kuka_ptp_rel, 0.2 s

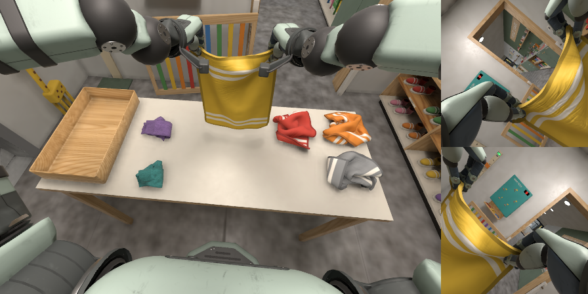R joints 150 21 41 112 30 18 -15, 583 -79 388, 44 13 -89, 87 18 45, 0, tips 12 33 105, 18 43 106, 2 42 106, -10 38 102. L joints 137 35 62 111 47 23 -29, 585 101 395, 46 -10 -88, -86 20 -47, 0, tips 12 -32 106, 17 -45 106, 2 -40 107, -11 -38 102. Torso joints 747. Base. Head 5 58. Camera 123 7 686, 52 5 -85, 9 -100 0

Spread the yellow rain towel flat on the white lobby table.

R: PTP_REL {A1 -3.64, A2 -2.97, A3 -0.66, A4 -6.57, A5 -0.47, A6 -0.35, A7 -0.94}
R: GRIP(0.1)
L: PTP_REL {A1 -3.56, A2 -2.42, A3 -0.04, A4 -6.87, A5 -2.13, A6 -0.18, A7 -3.37}
SET_torso({t1 1.3})
